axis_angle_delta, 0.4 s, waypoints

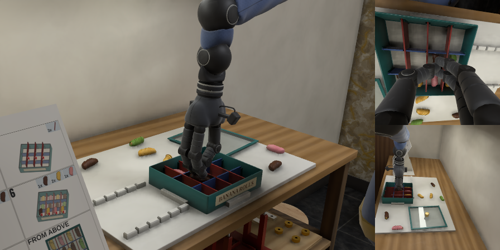R 615 -37 67, 0 10 -100, -2 100 10, 0, tips 0 -4 175, 15 3 178, -15 3 177. Base. Camera -30 718 533, 63 -69 -34, -72 -69 5

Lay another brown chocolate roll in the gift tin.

position: 0.0 0.0 -1.5; rotation: 0.37 -0.92 -0.12 0.2; thumb: 0.0 1.1 -0.6; index: 0.0 -1.0 -0.5; middle: 0.0 -1.0 -0.5
base: 0.0 0.0 0.0
